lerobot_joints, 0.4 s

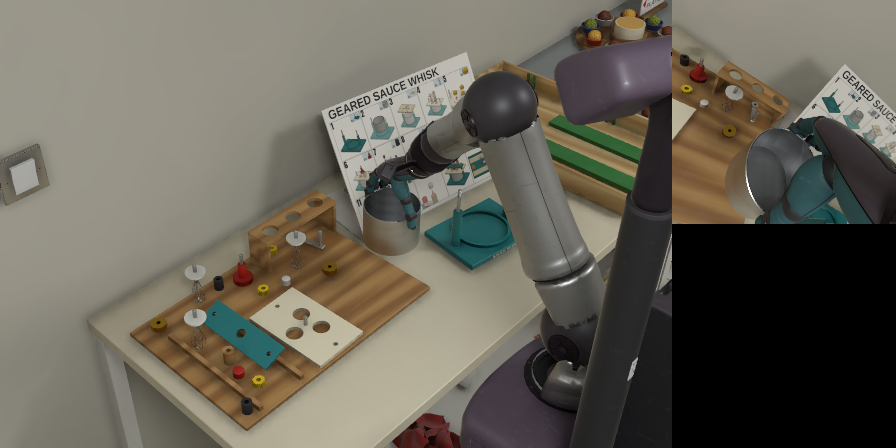R joints -6 29 -33 106 -113 -24 112, 563 -142 188, 0 0 -100, 99 -14 0, 96, tips 15 -14 121, 21 109 122, 4 108 125, -12 104 122, -28 102 103. Torso joints 719. Base. Camera -365 906 1248, 57 -55 -62, -70 -71 -1
{"j1.pos": -5.9, "j2.pos": 29.3, "j3.pos": -32.8, "j4.pos": 106.3, "j5.pos": -112.8, "j6.pos": -23.7, "j7.pos": 111.9, "grip.pos": 100, "thumb_x.pos": 15.2, "thumb_y.pos": -13.7, "thumb_z.pos": 121.3, "index_x.pos": 21.3, "index_y.pos": 109.3, "index_z.pos": 122.0, "middle_x.pos": 4.2, "middle_y.pos": 107.8, "middle_z.pos": 124.5, "ring_x.pos": -12.4, "ring_y.pos": 103.6, "ring_z.pos": 121.6, "little_x.pos": -28.4, "little_y.pos": 102.3, "little_z.pos": 103.4, "t1.pos": 718.9, "forward.pos": 0.0, "left.pos": 0.0, "turn_left.pos": 0.0}

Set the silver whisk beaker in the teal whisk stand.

{"j1.pos": -3.1, "j2.pos": 28.6, "j3.pos": -43.6, "j4.pos": 99.6, "j5.pos": -121.5, "j6.pos": -34.0, "j7.pos": 121.2, "grip.pos": 96, "thumb_x.pos": 12.9, "thumb_y.pos": -2.4, "thumb_z.pos": 123.5, "index_x.pos": 20.8, "index_y.pos": 100.0, "index_z.pos": 124.9, "middle_x.pos": 3.8, "middle_y.pos": 99.8, "middle_z.pos": 125.6, "ring_x.pos": -12.4, "ring_y.pos": 99.8, "ring_z.pos": 122.3, "little_x.pos": -28.4, "little_y.pos": 102.3, "little_z.pos": 103.9, "t1.pos": 718.9, "forward.pos": -0.1, "left.pos": -0.1, "turn_left.pos": 0.0}
